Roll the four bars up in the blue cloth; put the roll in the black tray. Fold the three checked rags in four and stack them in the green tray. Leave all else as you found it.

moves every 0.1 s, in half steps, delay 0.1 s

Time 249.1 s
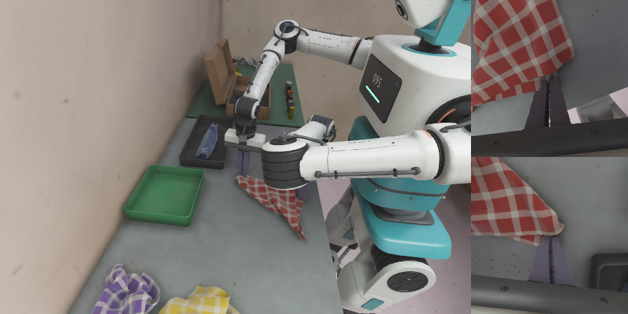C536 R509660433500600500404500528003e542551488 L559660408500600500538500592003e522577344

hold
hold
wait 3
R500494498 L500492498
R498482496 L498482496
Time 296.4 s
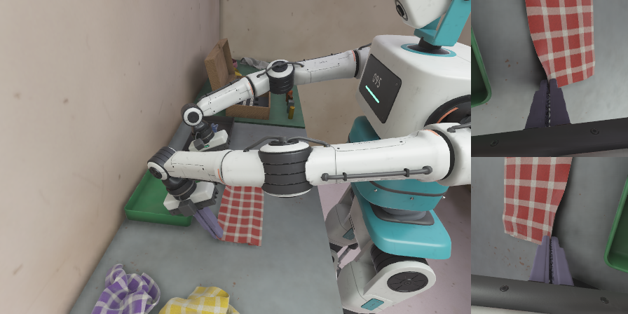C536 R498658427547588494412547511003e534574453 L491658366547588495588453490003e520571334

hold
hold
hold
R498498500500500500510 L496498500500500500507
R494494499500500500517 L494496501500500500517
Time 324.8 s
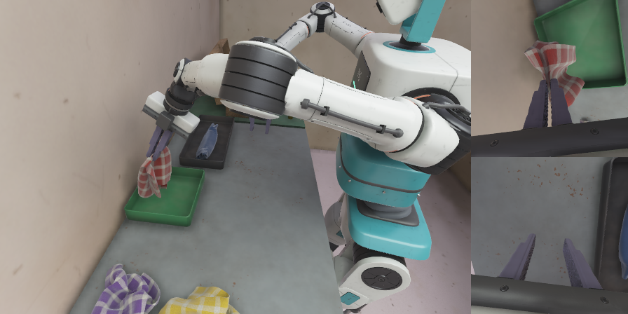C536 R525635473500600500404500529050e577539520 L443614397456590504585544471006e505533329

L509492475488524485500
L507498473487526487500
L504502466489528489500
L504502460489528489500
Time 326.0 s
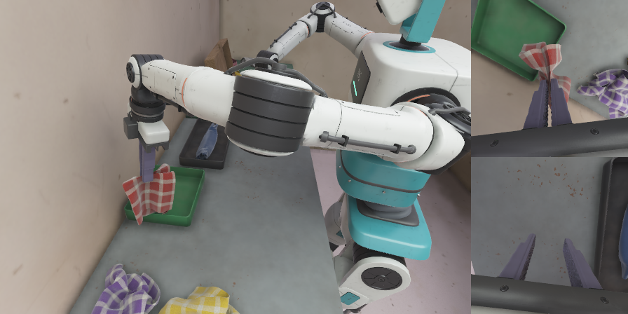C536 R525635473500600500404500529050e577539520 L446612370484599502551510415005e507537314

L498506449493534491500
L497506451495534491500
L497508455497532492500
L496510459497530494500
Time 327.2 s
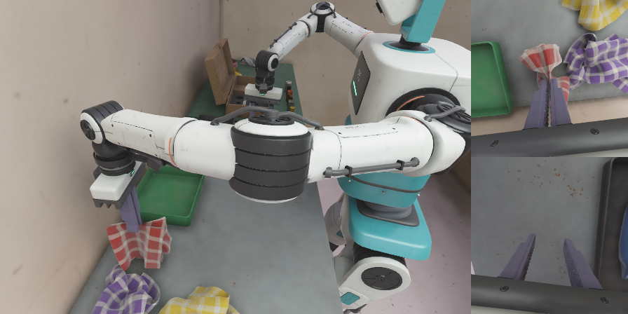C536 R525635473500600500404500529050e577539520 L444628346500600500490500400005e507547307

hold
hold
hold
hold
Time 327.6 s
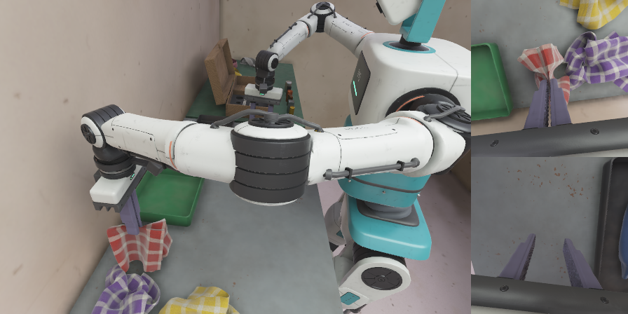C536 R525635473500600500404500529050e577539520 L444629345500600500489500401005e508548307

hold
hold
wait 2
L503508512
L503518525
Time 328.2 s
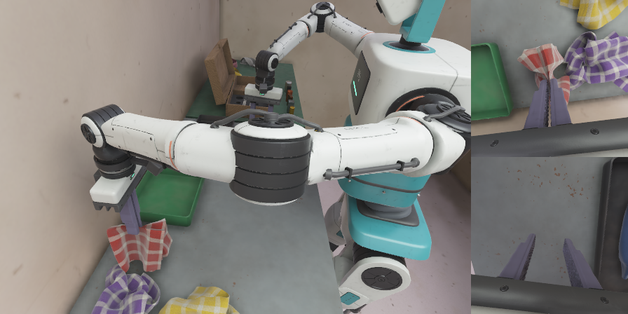C536 R525635473500600500404500529050e577539520 L444629346500600500489500401005e508548307

L504528539
L505534547
L506534551
L504530551e488508535
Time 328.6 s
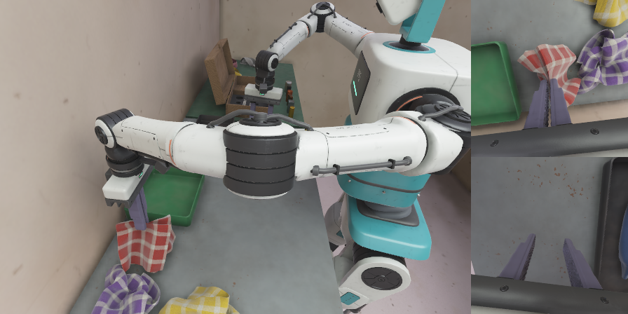C536 R525635473500600500404500529050e577539520 L446635354500600500489500401005e506550311

L504528551e490506535
L506528553
L508526555
L506522555
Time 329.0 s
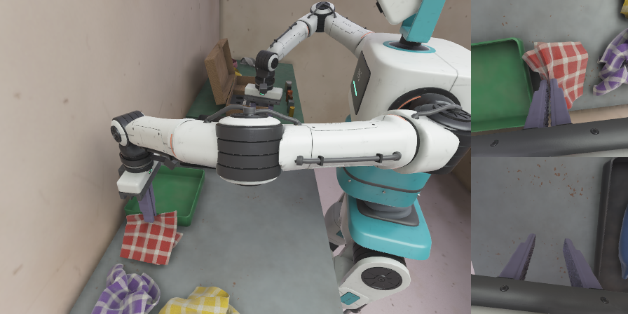C536 R525635473500600500404500529050e577539520 L447641366500600500489500401005e503552319

L504514555
L506512553500502502500
L506510553498500504500
L506508553496500504500
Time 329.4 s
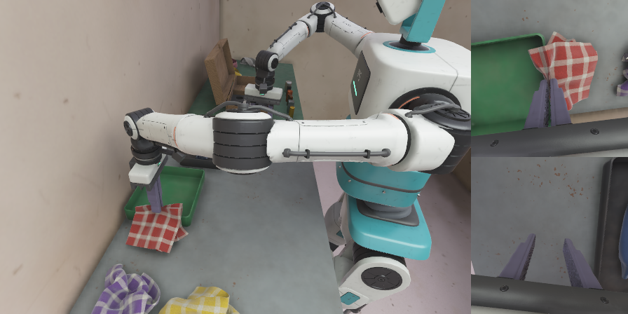C536 R525635473500600500404500529050e577539520 L448645377499600499489499401005e501555328

L506506553496500504500
L506508551495500506500
L504510551495500506500
L505510549495500506500
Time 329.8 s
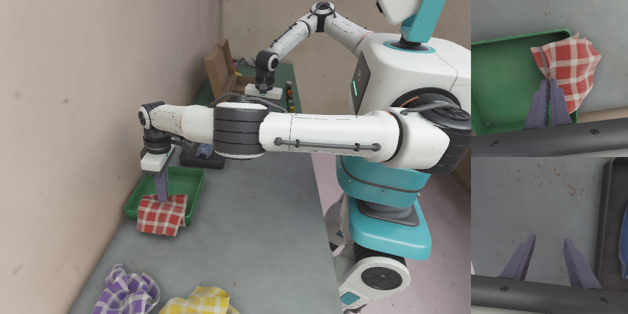C536 R525635473500600500404500529050e577539520 L449646389496600495489495401005e501556338

L505514549495500506500
L504516551495502508500
L506520553495500508500
L506524551495500508500
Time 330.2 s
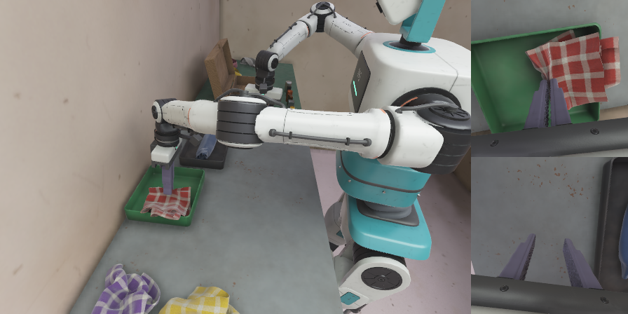C536 R525635473500600500404500529050e577539520 L450650400492599492489491401005e501559349

L505524547495500506500
L503520543495500506500
L502516532
L502510520498502504500
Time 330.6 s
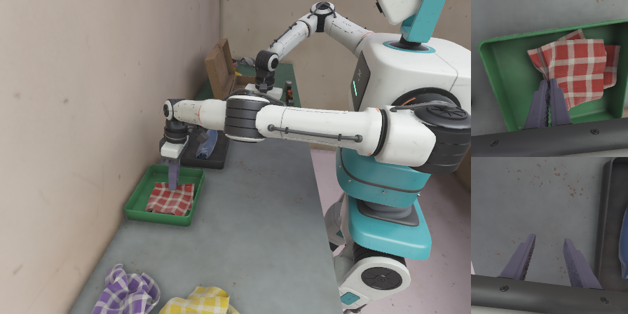C536 R525635473500600500404500529050e577539520 L452654410488599488490487401005e505563362

L501506510
hold
hold
hold
hold
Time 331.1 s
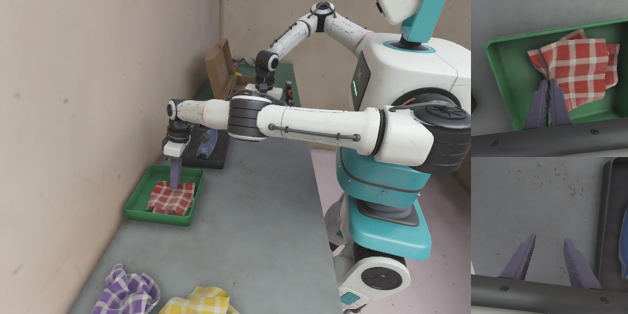C536 R525635473500600500404500529050e577539520 L452655412486598487490486402005e506565365

L500500502500500500510
L501498506500500500517
L501496508
L501492506502500500524
L502480504506500501500
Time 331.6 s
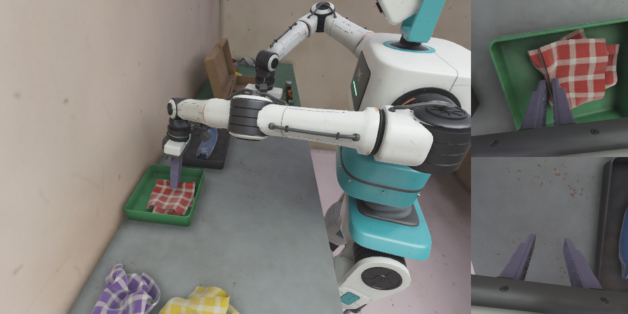C536 R525635473500600500404500529050e577539520 L452655413487598487490486402021e507565366

L500466502508500499506
L498462500510500497500
L500464500510500499500
L500478498508498499500
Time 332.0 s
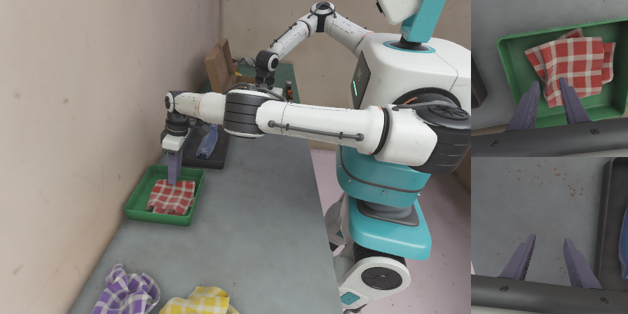C536 R525635473500600500404500529050e577539520 L452648413487599494490492401035e504560361

L498490498506496501500
L496498496504492500500e497490490
L497498494504488500500
L495496491504484502500
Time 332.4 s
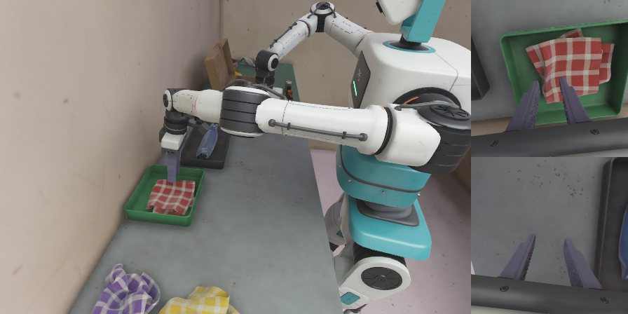C536 R525635473500600500404500529050e577539520 L452646413487599497493496400035e503557356

L495498489504482502500
L493498489504478502500
L493498487506476503503
L492498485506472503500
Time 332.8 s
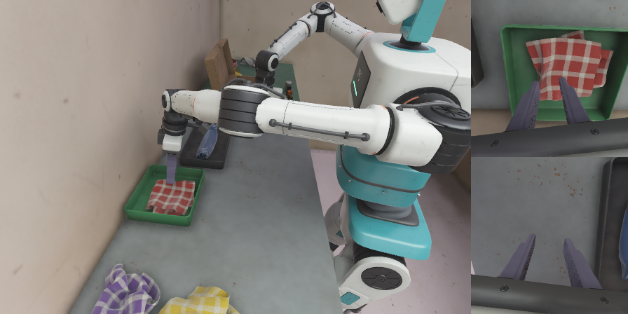C536 R525635473500600500404500529050e577539520 L450645410485599499509500400035e502556354

L492498485508470505500
L492498485508468505500
L490496483508466503500
L490498483508464503500
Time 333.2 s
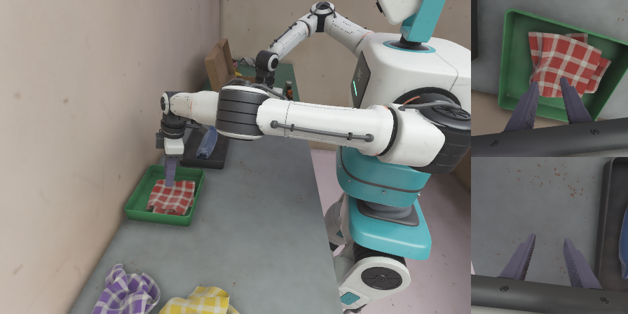C536 R525635473500600500404500529050e577539520 L448645407482598500532506405038e501554349

L490500481508464505500
L490498481508464505500
L490498483510464503500
L488498483510462503500
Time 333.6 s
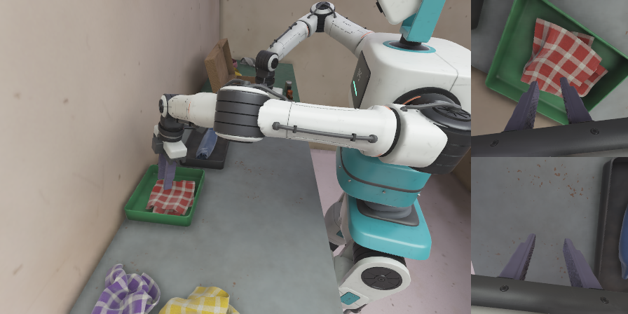C536 R525635473500600500404500529050e577539520 L446644403479598501556513418038e501553345

L488498481509462505500
L488498481509464505500
L490500483510464503500e502488486
L490500483510464503500
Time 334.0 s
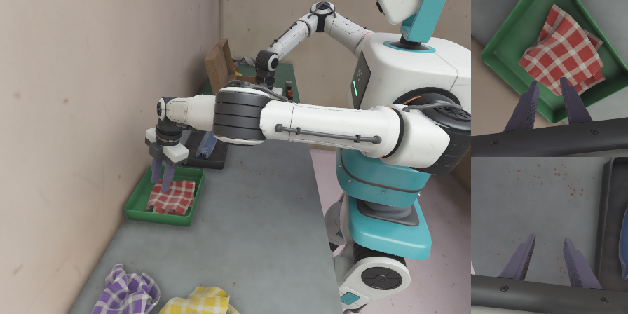C536 R525635473500600500404500529050e577539520 L444644399476597502576520438038e501552341

L492498483510466503500
L492500483510468503500
L492500485510470503500
L492500485510472503500
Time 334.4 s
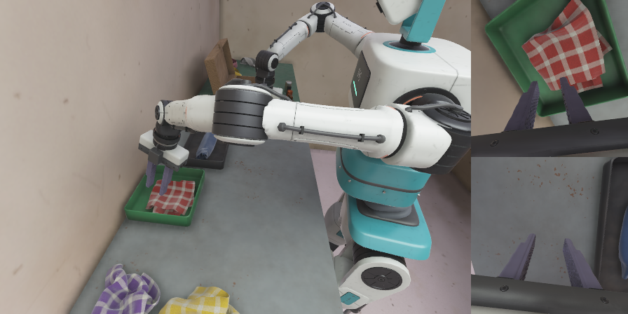C536 R525635473500600500404500529050e577539520 L442644395473596503588526461038e501550338

L493500487508474503500
L493500489508478503500
L493500489506482501500
L495500491506484501500
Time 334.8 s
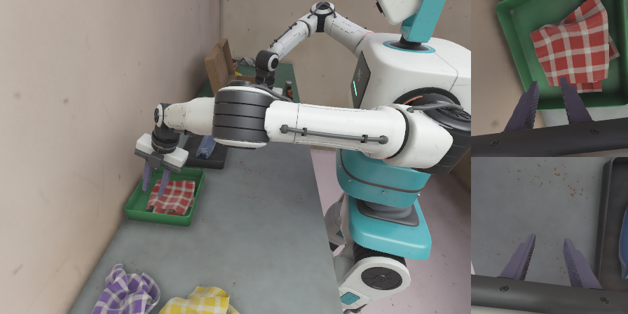C536 R525635473500600500404500529050e577539520 L440644393470595503593530480038e501550335

L497500494504486500500
L498500496502490502500
L498498498502494502500
L498500498502498500500
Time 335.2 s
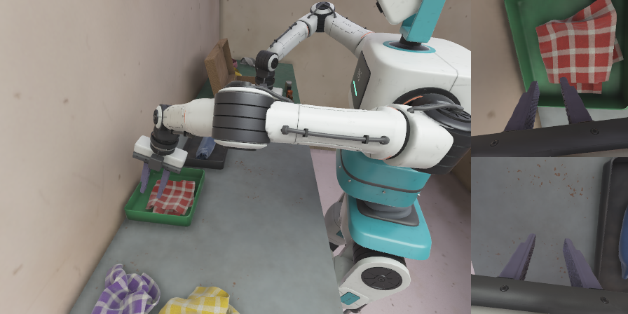C536 R525635473500600500404500529050e577539520 L440644391469595503594531489038e501549334

hold
L500500500
hold
L500500500500500500503
L500500500498502500500
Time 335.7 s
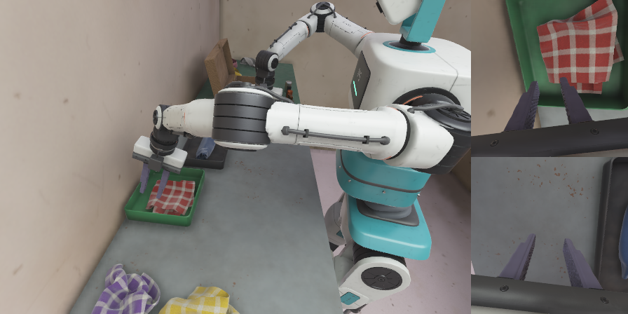C536 R525635473500600500404500529050e577539520 L439644391469595504595531490038e501549333

L500500500498504500500
L500500502498508500500
L500502502496512500500
L498502502494516497500
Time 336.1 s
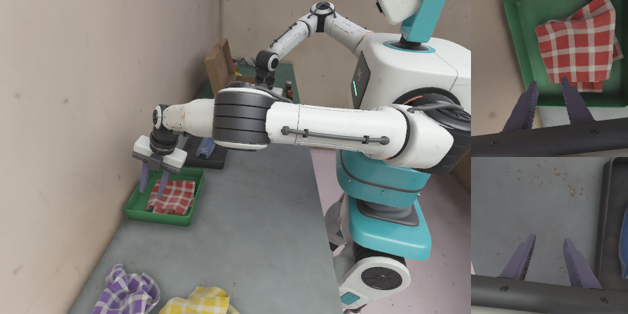C536 R525635473500600500404500529050e577539520 L439644391469595503594531485041e501549334

L500502502494520497500
L500502502494522499500
L498502502492524499500
L498502504490528497500
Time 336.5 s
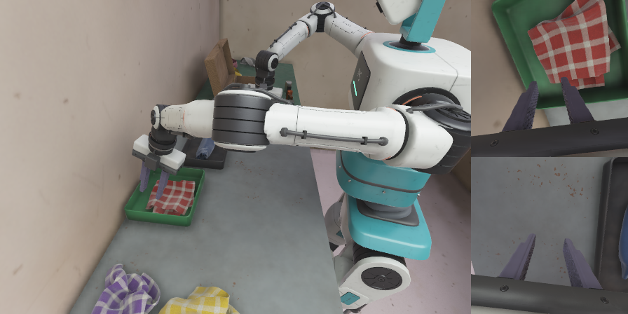C536 R525635473500600500404500529050e577539520 L439644392471596503591529470041e501550334

L497504506490530497500
L498504504492532497500
L498504502490532497503
L498504504490534497500
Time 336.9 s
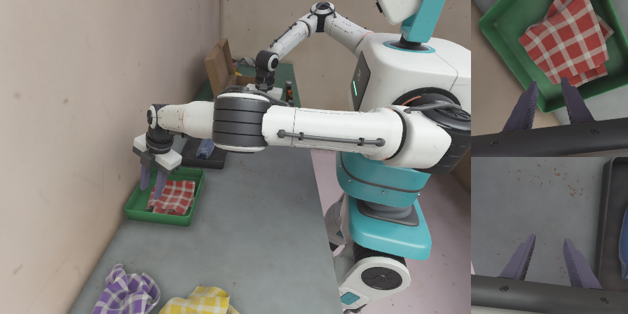C536 R525635473500600500404500529050e577539520 L439645393474596503583524450041e501552336

L497504506490536497500
L498504504490536497500
L498504504490536497500
L496504504492536497500
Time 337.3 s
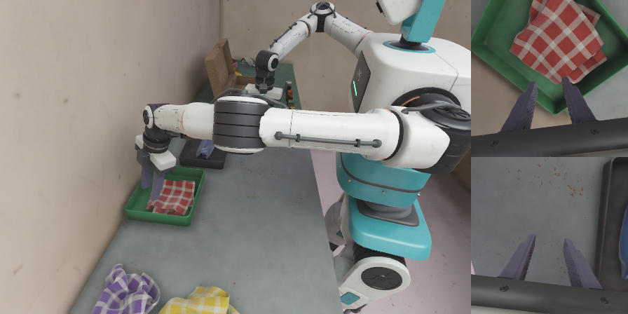C536 R525635473500600500404500529050e577539520 L438646393477597502565517426044e501554339

L495504506492536497500
L498506504492536497500
L498506504492534497500
L496506504494532499500
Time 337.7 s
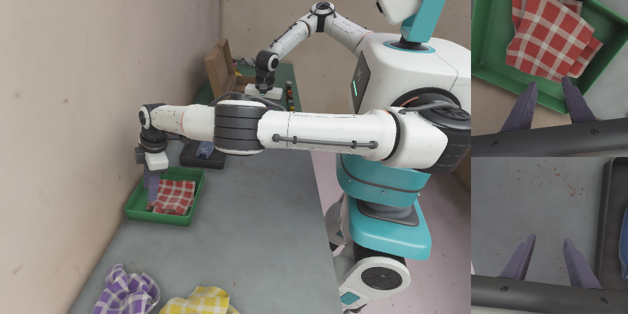C536 R525635473500600500404500529050e577539520 L437647394480598502543511410044e501557342

L498506504494532499500
L498508504494530497500
L498508504494526497503
L498506502494524497500
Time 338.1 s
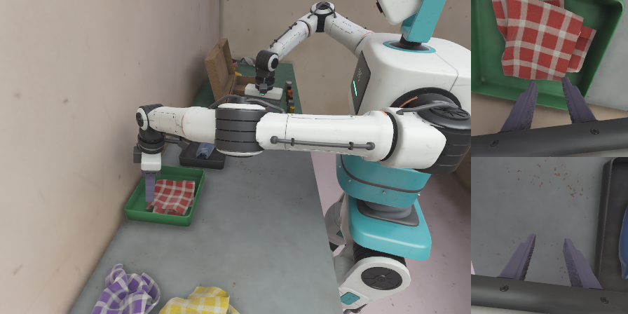C536 R525635473500600500404500529050e577539520 L437648395483598502522506403044e501559344

L498506502496522498500
L496508502498518500500
L496508502498514500500
L498508502498508500500
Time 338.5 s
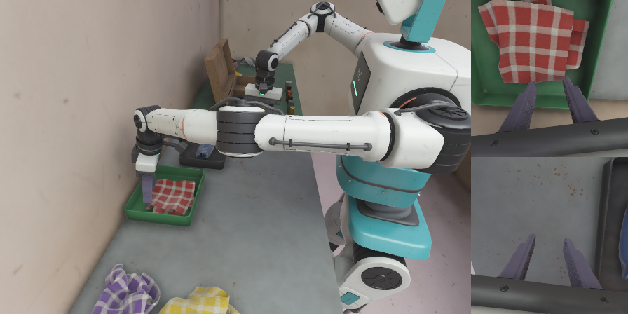C536 R525635473500600500404500529050e577539520 L436650395484599502506503400047e501562347

L498510502498504500500
L498514500
L498518500500502500500
L498522500
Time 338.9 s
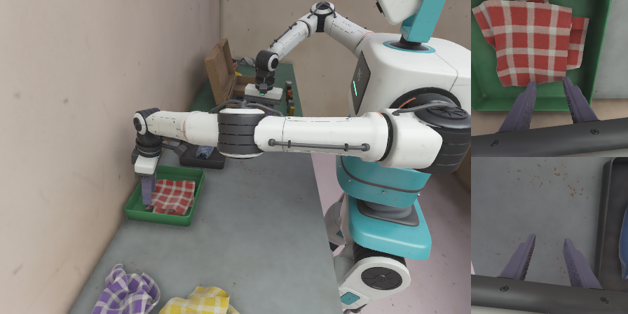C536 R525635473500600500404500529050e577539520 L436652396484599502503502400047e502564349

L498524502
L498520500
L500514500
L498508500
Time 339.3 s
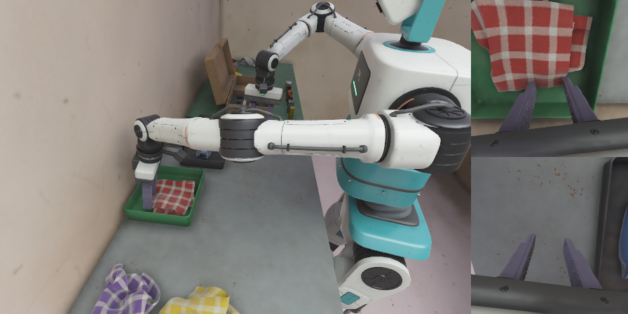C536 R525635473500600500404500529050e577539520 L435657396484599502503502400047e502567351

hold
L500502500
hold
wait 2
L500504502
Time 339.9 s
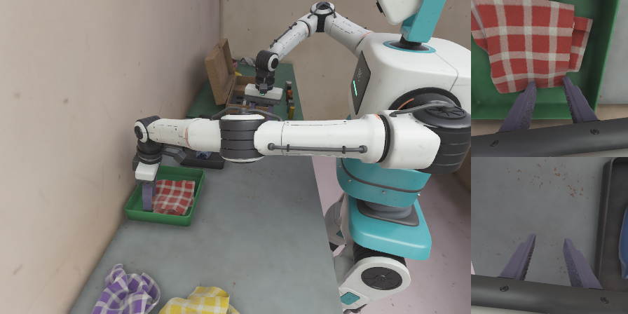C536 R525635473500600500404500529050e577539520 L435657396484599502502502400047e503568351

L500506504
L502508504
L502510504
hold
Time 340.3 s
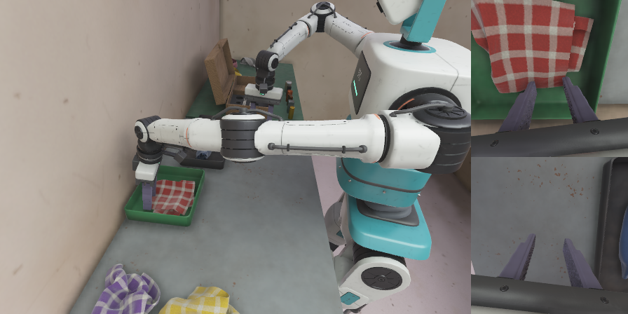C536 R525635473500600500404500529050e577539520 L435658396484599501503502400047e503568352

hold
L502510504502500498492
hold
hold
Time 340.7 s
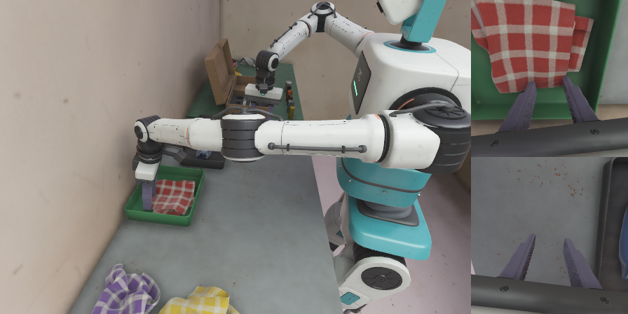C536 R526635473500600500404500529050e577539520 L435658396485599501503502400047e503568352

hold
hold
hold
L502508504502500500495
hold
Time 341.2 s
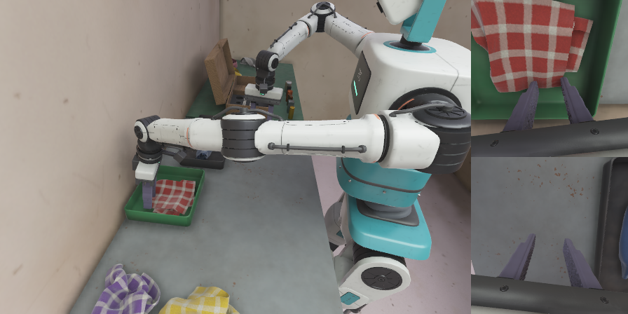C536 R526635473500600500404500529050e577539520 L435658396485599501503502400040e503568353

L502510502500500500493
L502510504
L502508504502500500494
L502508504
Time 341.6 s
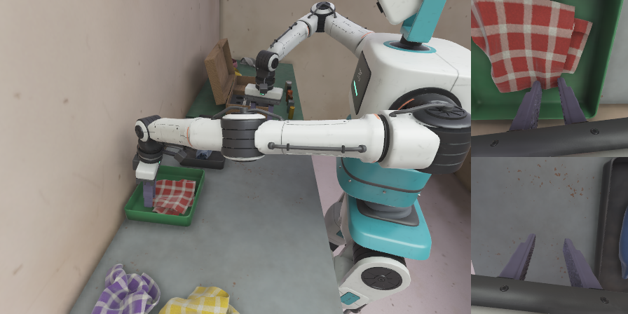C536 R526635473500600500404500529050e577539520 L435658396484599501503501400029e503568353

L502510502500500498493
L502510504
L502510504500500500494
L501508506
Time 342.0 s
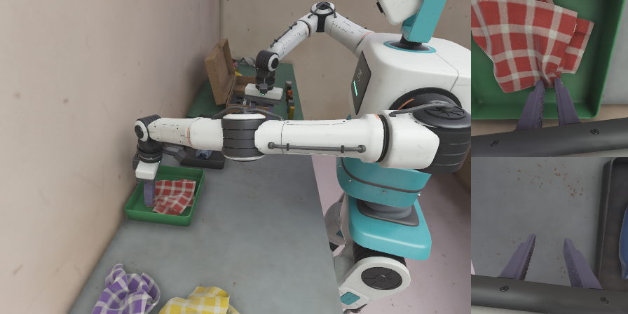C536 R526635473500600500404500529050e577539520 L435658397484599501503502400018e503569354

L501508506500500500494
L501508506502500498494
L503508506502500498495
L503508506500500500495
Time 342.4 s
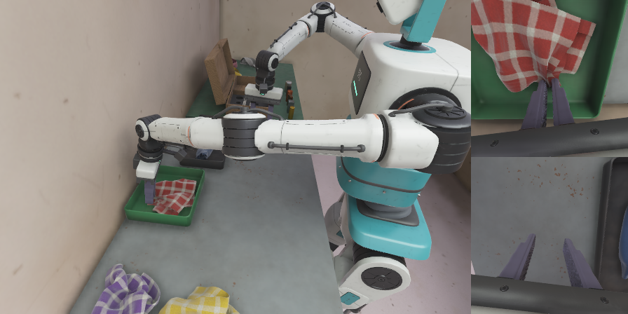C536 R525635473500600500404500529050e577539520 L435658398484599501503502400010e503569354

hold
hold
L502508502
hold
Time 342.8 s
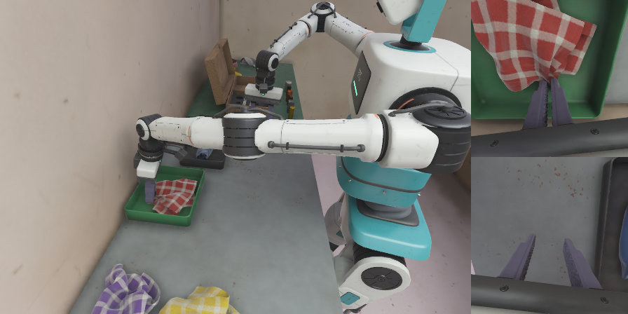C536 R525635473500600500404500529050e577539520 L435658398484599501503502400007e503569355

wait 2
L502506502
L504496502
L506482503
L510462501502500502500
L510440501502500504500
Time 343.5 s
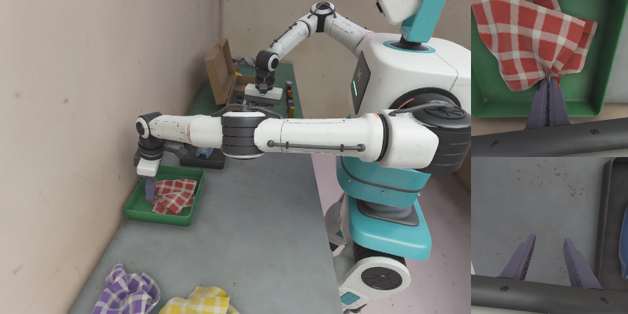C536 R525635473500600500404500529050e577539520 L436656399484599501503502400002e503567353

L512422501500500504500e492436465
L516416504500500502500e497432473
L517416506500500502500
L518418504500500504500
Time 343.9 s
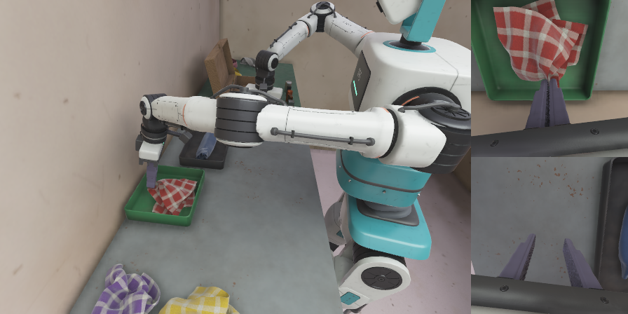C536 R525635473500600500404500529050e577539520 L438640399481598502503503400002e501554345

L519416506502500504500
L521416508
L525412511500500502500
L529408513500500504500
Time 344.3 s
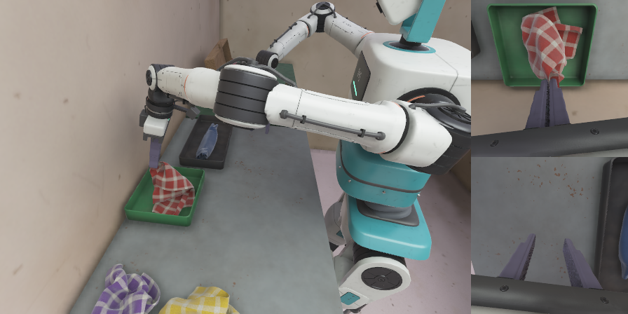C536 R525635473500600500404500529050e577539520 L442622401478597503503503400003e502542340

L534408516
L537412514500500502500
L538418516500500502500
L542422517
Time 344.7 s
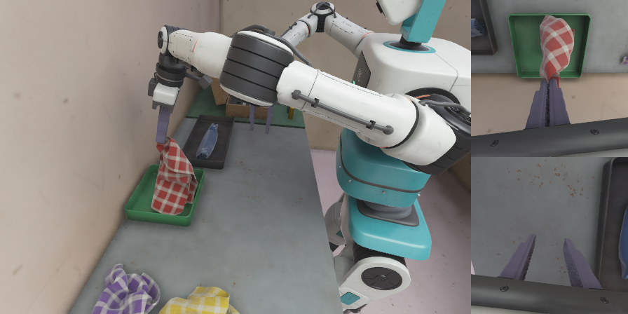C536 R525635473500600500404500529050e577539520 L450602404475597503503503400003e505531338

L548428519e520456502
L554434520500500498500e520458504
L560440523500500496500e519462508
L566444525499500494500
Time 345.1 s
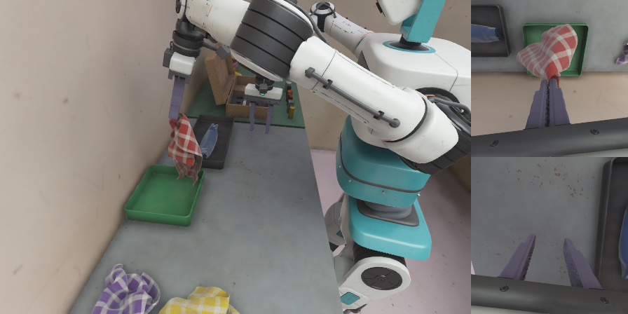C536 R525635473500600500404500529050e577539520 L460586408475597503503504400003e509522338

L570456526499500494500
L572472526499502492500
L576492527499504490500
L581508527497508488500
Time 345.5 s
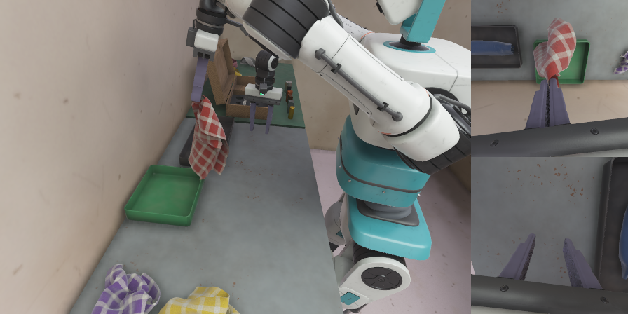C536 R525635473500600500404500529050e577539520 L475577413479598502502503400003e513516340

L585520528496512483500
L586526526496516481500
L568524520498514486500
L547518515497510490500
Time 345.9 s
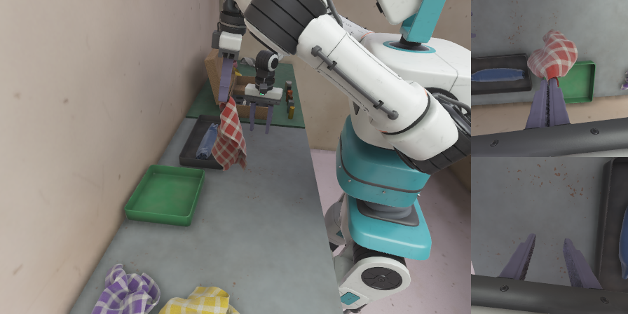C536 R525635473500600500404500529050e577539520 L493580419490599501494501400003e513516344

L525508509499506492500e501500510
L508502503
hold
hold
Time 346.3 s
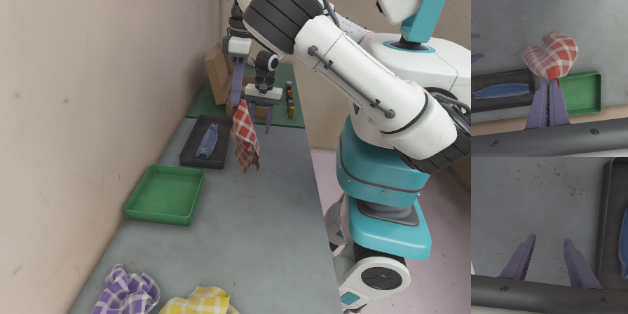C536 R525635473500600500404500529050e577539520 L500582421495600500489500401003e513516346

hold
hold
hold
hold
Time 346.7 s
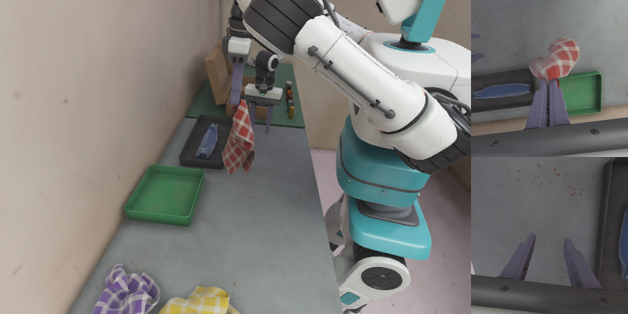C536 R525635473500600500404500529050e577539520 L499582421495600501489500401003e513516346

hold
hold
hold
hold
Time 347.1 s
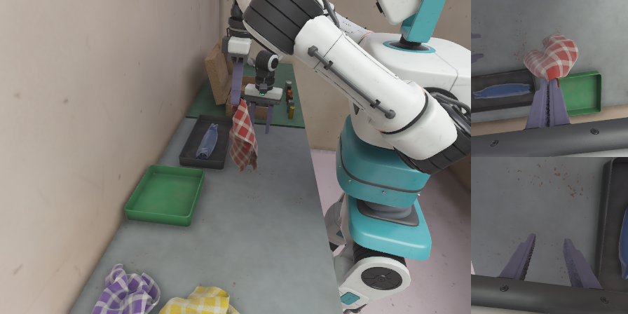C536 R525635473500600500404500529050e577539520 L499582421495600501489500401003e513517346

hold
hold
hold
hold
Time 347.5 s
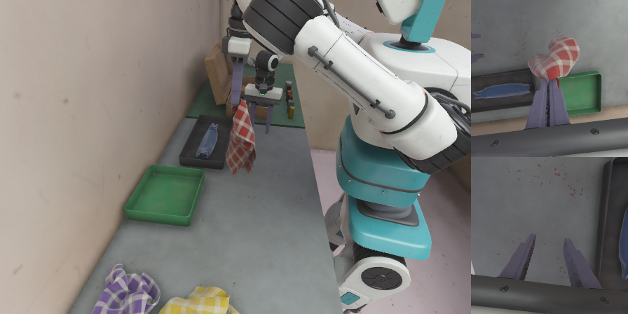C536 R525635473500600500404500529050e577539520 L499582421495600501489500401003e513517346

hold
hold
hold
hold
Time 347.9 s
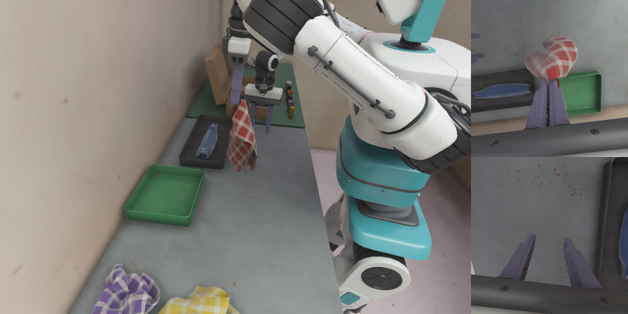C536 R525635473500600500404500529050e577539520 L499582421495600501489500401003e513517346

hold
hold
hold
hold
